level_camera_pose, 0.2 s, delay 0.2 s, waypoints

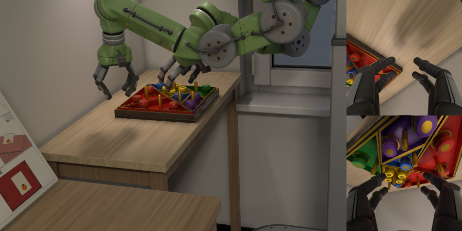R -21 513 1721, -38 82 44, -74 2 -67, 80, tips 18 -47 147, 18 49 147, -18 46 147, -18 -47 147. L -190 485 1555, -6 98 17, -95 0 -31, 38, tips 18 27 146, 18 -27 146, -18 -26 146, -18 27 147. Base. Camera 1340, -2 34 94, 100 6 0
R495628680462582544426502433080t500500500i500500500m500500500r500500500 L452621639494598517405500469038t500500500i500500500m500500500r500500500 B500500500

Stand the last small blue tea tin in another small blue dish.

R500616680471592527441506419090t500495500i500505500m500506500r500494500 L452621639494598516405500470038m500500499
